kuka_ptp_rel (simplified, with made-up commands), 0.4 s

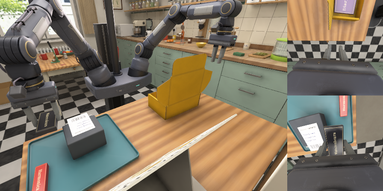R joints 23 26 -8 76 -15 69 -18, 463 -482 133, 0 0 -100, -13 -99 0, 54. L joints 5 40 9 49 -22 92 -93, 589 280 227, -1 -7 -100, -100 8 0, 24. Torso joints 514. Base. Camera 947 -425 419, -72 50 -49, 58 81 -2

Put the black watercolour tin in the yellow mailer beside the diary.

R: PTP_REL {A1 -11.62, A2 -3.36, A3 3.99, A4 12.15, A5 -4.79, A6 -3.44, A7 17.87}
R: GRIP(46.3)
